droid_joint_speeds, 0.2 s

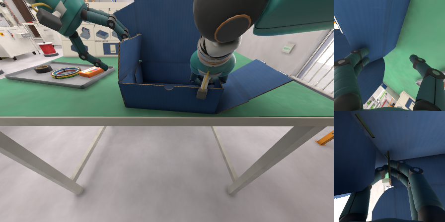R joints 77 42 -77 115 26 -100 19, 517 -122 43, 67 -24 -70, 35 94 1, 0, tips 0 -7 145, 12 7 146, -12 8 146. L joints 73 72 -60 106 96 -47 -38, 535 148 117, 31 -57 -76, -1 80 -60, 91, tips 0 55 146, 12 -52 147, -12 -54 147. Torso joints 459. Base. Head 0 40. Camera 192 0 195, 77 0 -64, 0 -100 0

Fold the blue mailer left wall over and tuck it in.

[-0.02, -0.01, -0.01, -0.03, -0.01, 0.03, 0.00, 1.00, 0.000, 0.000, 0.000, 0.000, 0.000, 0.000, 0.000, 0.000, 0.000, -0.10, 0.04, -0.17, 0.33, -0.63, 0.54, 1.10, 0.27, 0.000, 0.000, 0.000, 0.000, 0.000, 0.000, 0.000, 0.000, 0.000, 0.006, 0.000, 0.000, 0.00, 0.00, 0.00]
